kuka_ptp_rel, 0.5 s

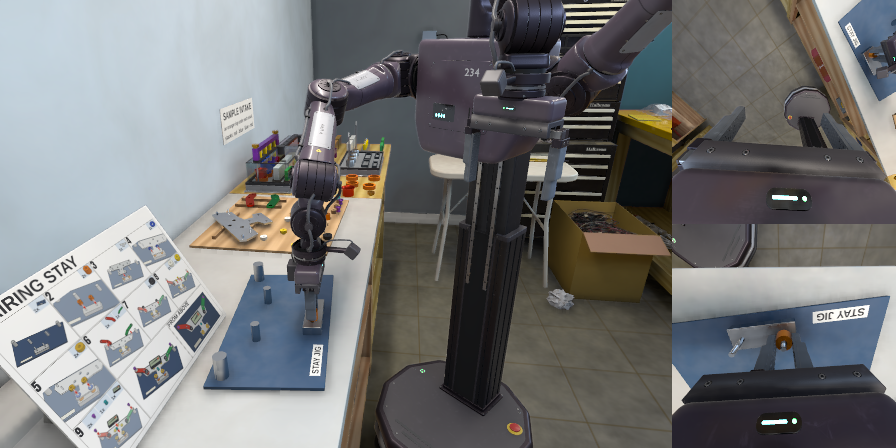R joints 83 -2 -114 47 -67 11 9, 575 -22 920, 0 0 -100, 72 69 0, 22. L joints -25 138 34 105 -77 40 134, 460 305 1247, 0 0 -100, 0 -100 0, 110. Torso joints 851. Base. Camera 1055 594 1441, -61 -69 -39, -74 67 -2

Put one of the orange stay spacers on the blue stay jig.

R: PTP_REL {A1 -1.15, A2 -0.67, A3 -0.56, A4 -1.61, A5 0.80, A6 0.04, A7 -0.56}
R: GRIP(0.1)
